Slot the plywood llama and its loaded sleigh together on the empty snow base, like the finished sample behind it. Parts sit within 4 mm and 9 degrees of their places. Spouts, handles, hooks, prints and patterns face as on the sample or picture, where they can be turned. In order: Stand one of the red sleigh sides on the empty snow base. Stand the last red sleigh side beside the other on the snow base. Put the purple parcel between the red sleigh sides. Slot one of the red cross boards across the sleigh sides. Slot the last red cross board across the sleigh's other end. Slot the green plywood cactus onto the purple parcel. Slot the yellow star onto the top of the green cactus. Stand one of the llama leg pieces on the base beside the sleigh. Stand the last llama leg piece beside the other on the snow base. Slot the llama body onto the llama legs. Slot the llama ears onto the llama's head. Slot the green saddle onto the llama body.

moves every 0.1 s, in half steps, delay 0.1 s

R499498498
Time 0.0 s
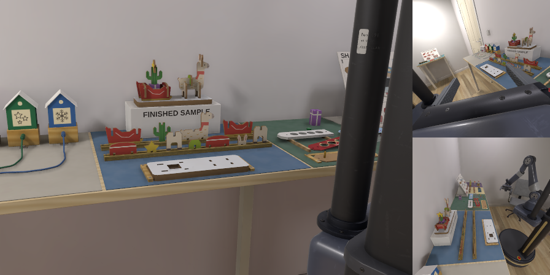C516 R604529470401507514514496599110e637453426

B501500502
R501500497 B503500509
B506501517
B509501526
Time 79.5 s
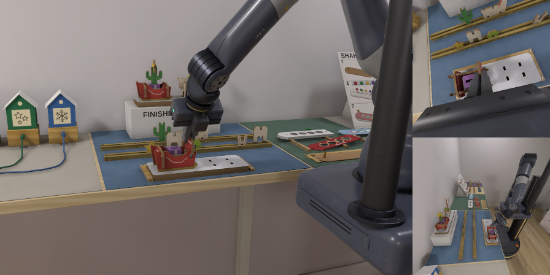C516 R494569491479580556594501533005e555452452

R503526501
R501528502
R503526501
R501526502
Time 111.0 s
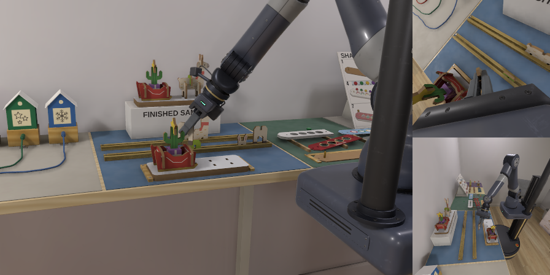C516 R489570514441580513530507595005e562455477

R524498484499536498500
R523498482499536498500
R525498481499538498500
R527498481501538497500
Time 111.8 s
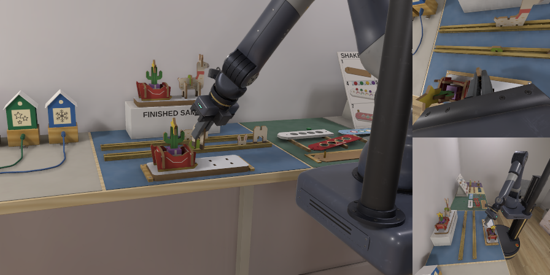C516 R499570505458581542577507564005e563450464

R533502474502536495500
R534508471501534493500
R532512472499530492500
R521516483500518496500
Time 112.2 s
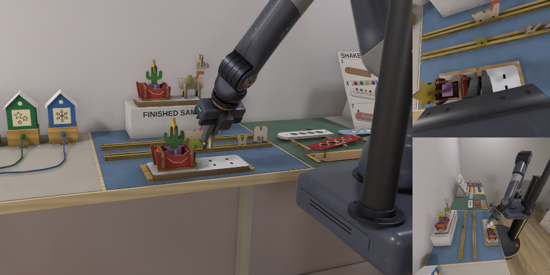C516 R506571500474582552591503540005e561449458

R510516494
R504512499
R502506499
hold
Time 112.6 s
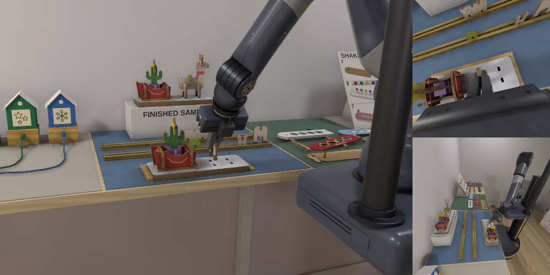C516 R509574497480582554594501533005e558451457

R501500502
R501500502
hold
hold
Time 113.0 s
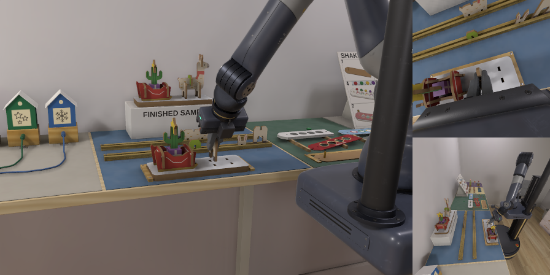C516 R509575497480582554594501533005e558451457

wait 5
R501506502
R501512502499502498500
R501510502
hold
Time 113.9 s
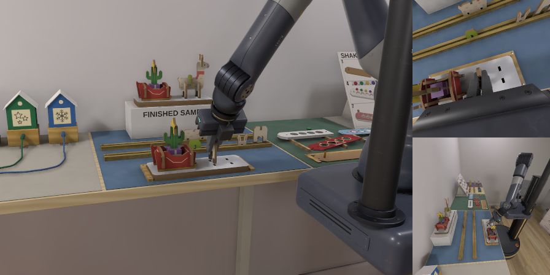C516 R509576498481582553595500532005e556452457

hold
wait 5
R502502499
R502506499499498503500
R502508499
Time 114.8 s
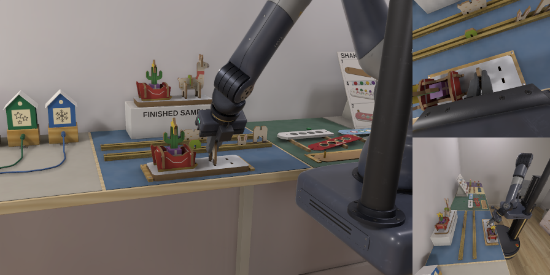C516 R509577498481582553595500532005e556453457

R503508501500500500500
R501512502
R501518502
R501518502
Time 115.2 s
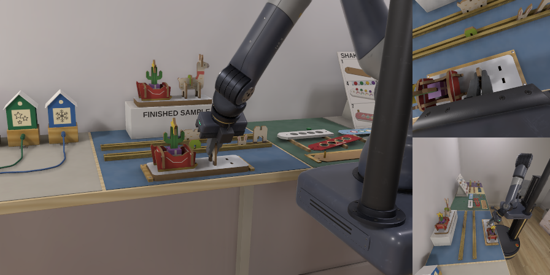C516 R509578498481582553595501533005e554453458

R501518502
R501518502
R501520502
R501518502
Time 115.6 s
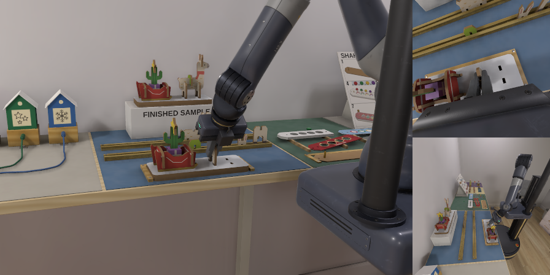C516 R509579498480582554595501533005e553454458

R501510502
R502502499
R502500499
hold
hold
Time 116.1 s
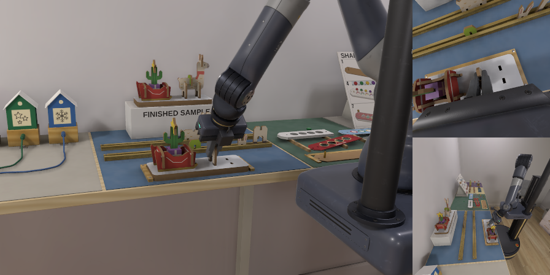C516 R509579498481582554595501533005e554454458

R502500499498500501511
hold
hold
hold
R503484501
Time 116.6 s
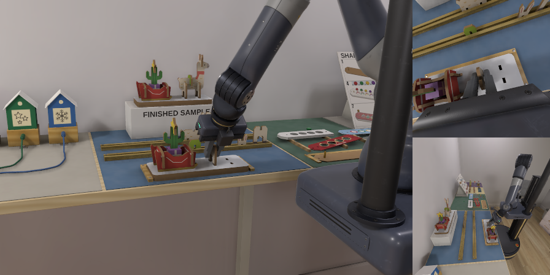C516 R509579497481583553594501533016e554454458

R503460501
R503444503501496502500
R503440507501490504500
R512448519502482506500
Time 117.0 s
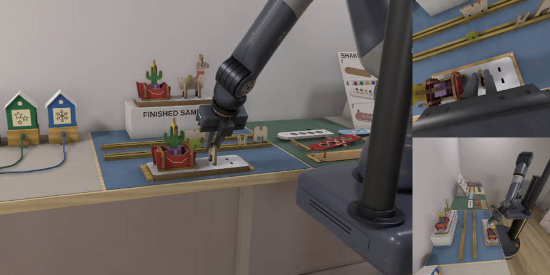C516 R509572498480582553594502534016e560450457

R525462535502474506500
R536478546501468504500
R541490548501464502500
R540496546500464500500
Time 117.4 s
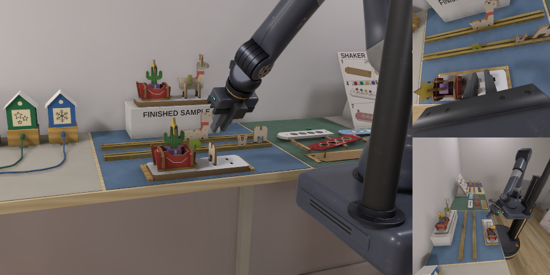C516 R513564505467581549586504551016e573444458

R537498543501466497500
R536500542501464497500
R535502540500464500500
R535502538500466500500
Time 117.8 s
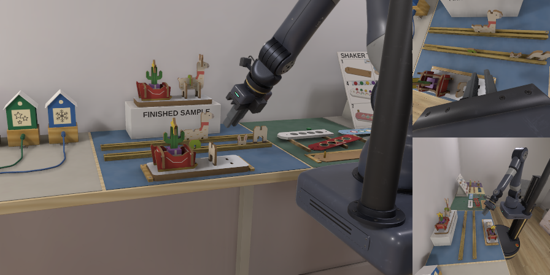C516 R521563515456581539569503573016e580443464

R533502539500466500500
R532504537500464500500
R533504534502464499500
R530502533502464499500
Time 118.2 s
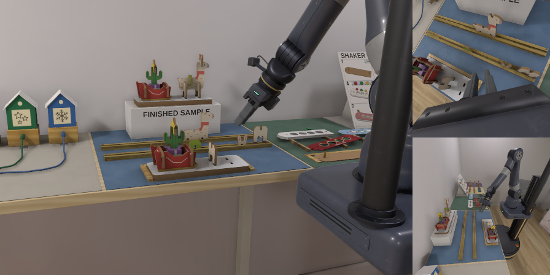C516 R528564523447581525547503588016e585445472

R530500533501464497500
R530502531501464497500
R530502531502466499500
R532504530502466499500
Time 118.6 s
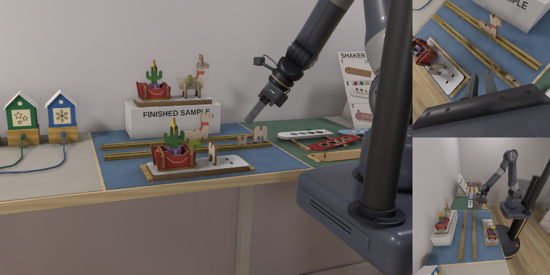C516 R535565531443582511520501598016e588447481

R532504530501464497500
R532504532501464497500
R534504536501466497500
R536506535501466497500
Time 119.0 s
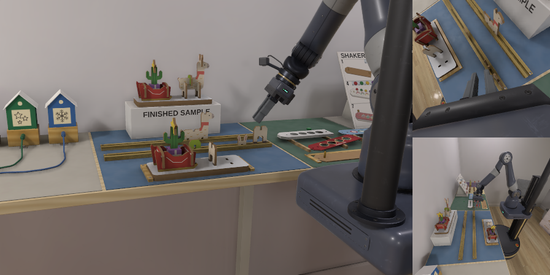C516 R542566538444582496493500600016e590451490

R535508533502468495500
R529510529500476496500
R518510519501486497500
R510508509
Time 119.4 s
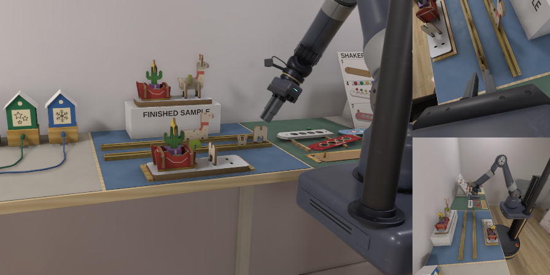C516 R549567546448584484470500595016e592457499

R504504505500498500500
hold
hold
hold
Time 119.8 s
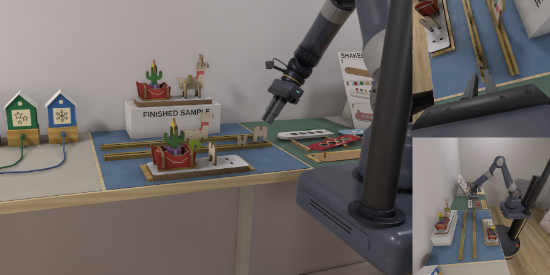C516 R550569548449584482467500594016e592459501

hold
hold
hold
R501498497
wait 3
R492518497
R485534495
R480540493
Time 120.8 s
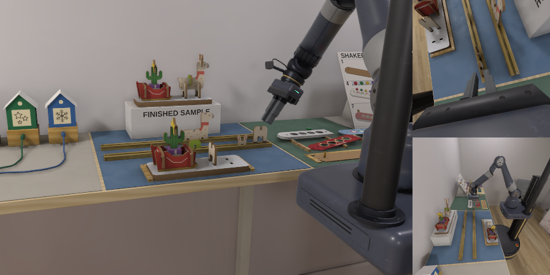C516 R549570547449584483467500595016e592459501

R480536493
R482530492
R487520494
R494510496
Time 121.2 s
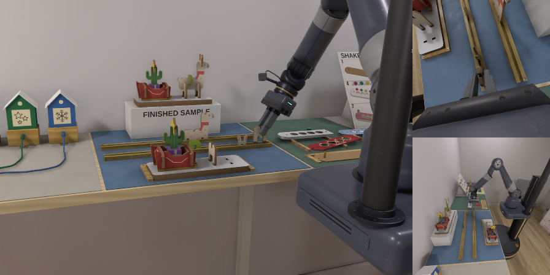C516 R545578546449584483467500595016e588463505

hold
hold
R502498499500500500483
hold
hold
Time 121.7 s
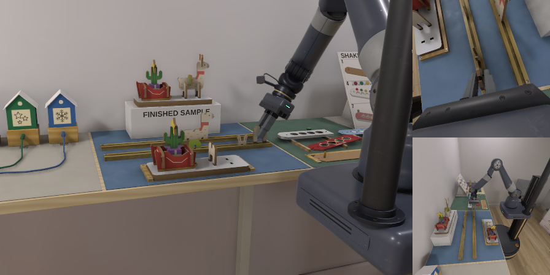C516 R544580546449584483467500594016e587464506

hold
R501496497
R501478497503502501500
R499462496503504501500
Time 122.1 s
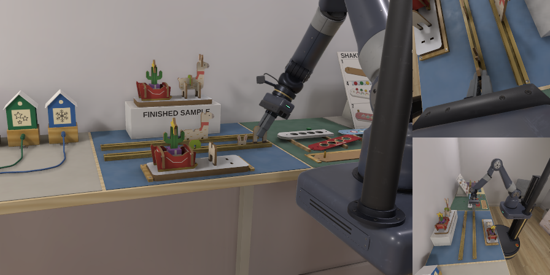C516 R544580546449584483467500595006e588464506

R492464486501516502500
R483474474499528503500
R481484469499534503500
R481490469496534501500
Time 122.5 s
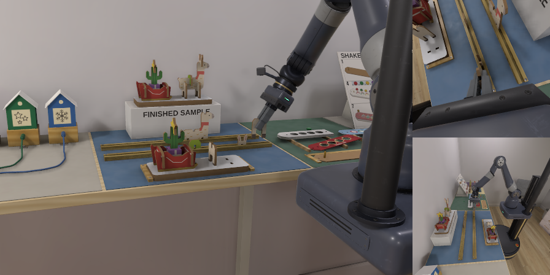C516 R542573543447584489479499598005e588458499

R482492471496534501500
R483494473498534501500
R484496470498534501500
R484496472498536501500
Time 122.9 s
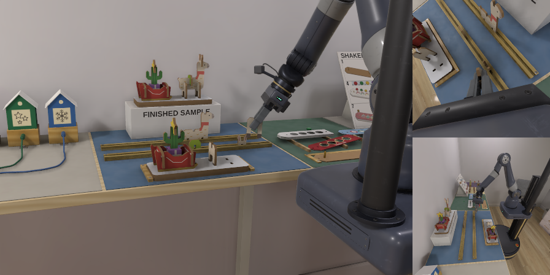C516 R538571536445583502505501600005e587453491

R487496473497536499500
R487496473497534499500
R484496472497534499500
R484498472497536499500
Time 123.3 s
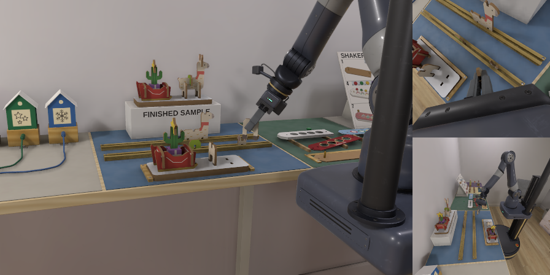C516 R534571530447583515532503595005e585449483

R486498471499536498500
R486498471500534500500
R484496472500534500500
R486496469499534498500
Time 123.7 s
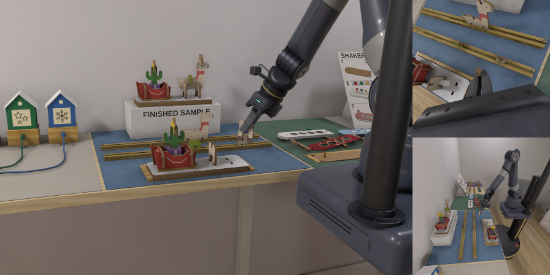C516 R531570524453584528556504583005e581447476

R485496467499534498500
R484498465500534500500
R483498464500534500500
R482498460502534499500
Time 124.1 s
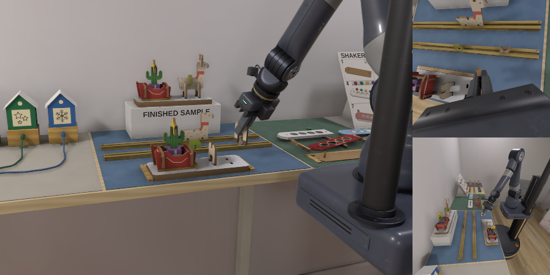C516 R527570517463584539576504565005e577445468

R480500456501534497500
R480504454501534497500
R480510456501530497500
R483514462501522497500
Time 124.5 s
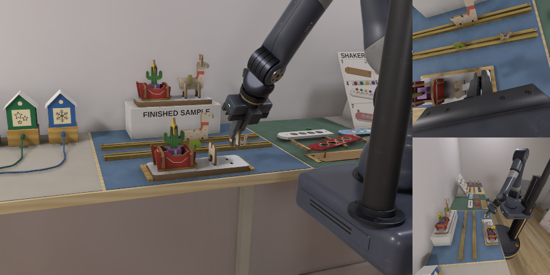C516 R523570507476584548591502542005e571446461

R490514476
R497514493
R502512499498500501500
R503506501
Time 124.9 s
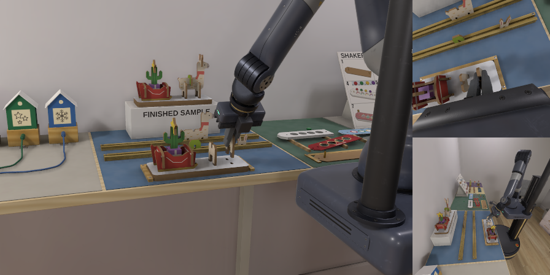C516 R520573501482584550594501533005e565448459

R503502501
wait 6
R503500501
hold
hold
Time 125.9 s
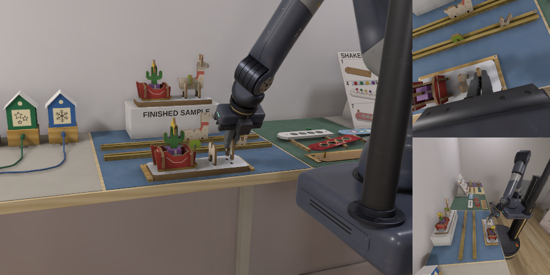C516 R520574501482585550594501533005e564448460

hold
R503506501
R503510501502500499500
R503508501
R502502499
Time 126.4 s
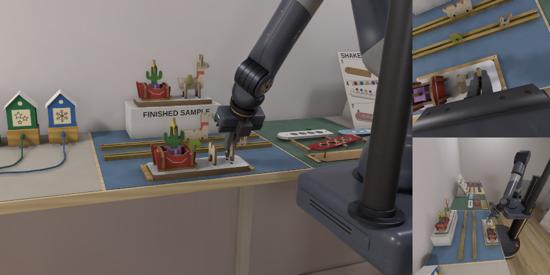C516 R520576502482585550594501533005e563449460

hold
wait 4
R501500502
R501504502
R502506499
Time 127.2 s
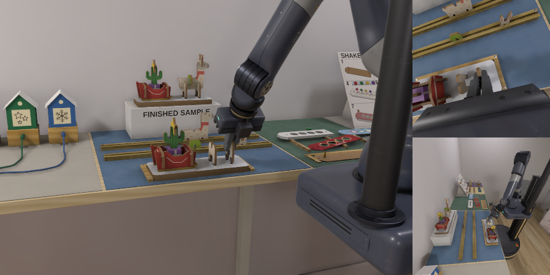C516 R520576502482584550594501533005e562449461

R502508499
R502508499
R502512499
R503516501
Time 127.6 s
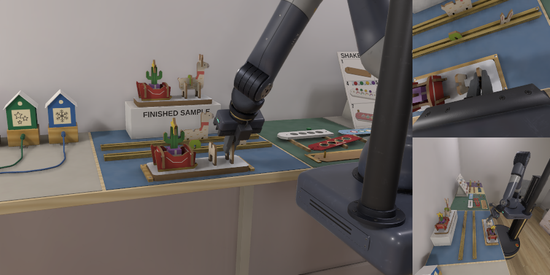C516 R520578502482584551594500533005e561450461

R501518502
R501518502
R501518502
R501520502
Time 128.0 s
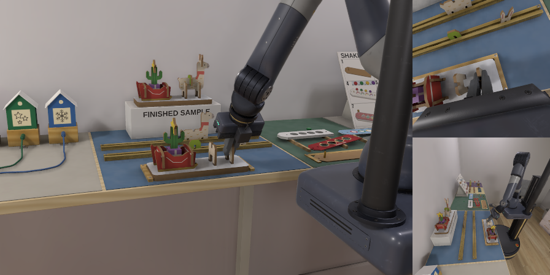C516 R520579502482584551594501533005e559451462

R501518502
R501510502
R502502499
hold
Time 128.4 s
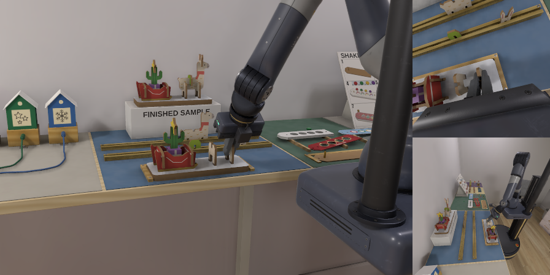C516 R520579502482584551594501533005e559451462

R502500499498500501500
hold
hold
R502500499500500500511
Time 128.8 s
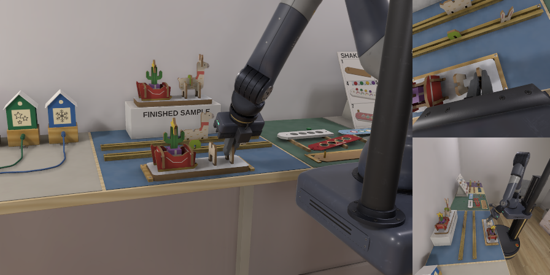C516 R520579502482584551594501533005e560451461

hold
hold
R503500501
R503486501
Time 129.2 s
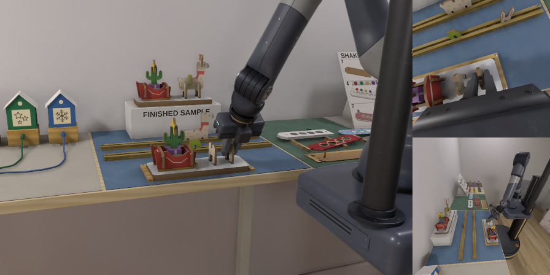C516 R520579501482584551594501533016e559451461

R501460502
R500444504499498503500
R500444511500494506500
R495456526502486510500
